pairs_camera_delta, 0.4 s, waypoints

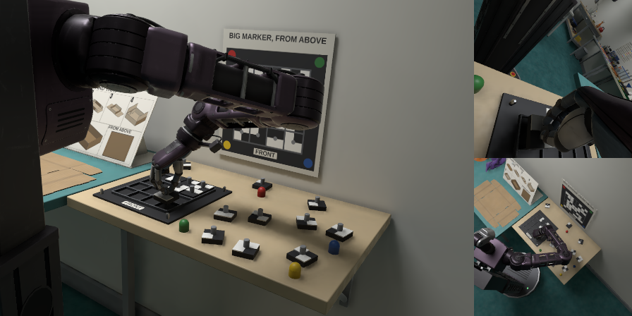R -165 71 952, -10 90 44, -92 9 -39, 5, tips 13 30 104, 20 48 105, 5 48 105, -8 35 50, -18 34 45. Base. Camera 404, 6 -96 -28

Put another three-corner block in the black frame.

position x=+0 y=+12 z=+0 rotation rx=+2.8 ry=-0.5 rz=-0.9 grip=-5 thumb thumb_x=+0 thumb_y=+5 thumb_z=-1 index index_x=+0 index_y=-2 index_z=-1 middle middle_x=+0 middle_y=-2 middle_z=-1 ring ring_x=+0 ring_y=+0 ring_z=+0 little little_x=+0 little_y=+0 little_z=+0 | base forward=+0 left=+0 turn_left=+0.0
